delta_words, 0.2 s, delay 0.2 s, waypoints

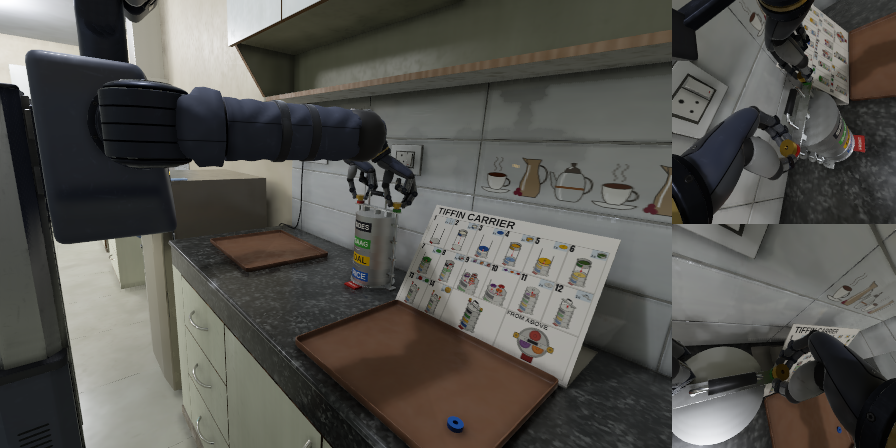R 179 158 950, -1 100 0, 100 1 -2, 19, tips 15 29 124, 23 63 125, 6 64 125, -10 43 56, -22 42 51. L 86 158 1075, 1 100 0, -96 1 27, 19, tips 16 -29 124, 23 -64 125, 6 -62 124, -10 -43 56, -22 -42 51. Base. Camera 426, 1 23 97, 100 -4 0

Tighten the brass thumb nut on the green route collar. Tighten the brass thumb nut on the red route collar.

R right 1 up 1 near 1 cw 3 close 14t502514495i500495498m500493497r500500500l500500500 L left 1 near 1 tipaway 0 close 15t499483495i499510497m499508497r500499500l501500500 B500500500
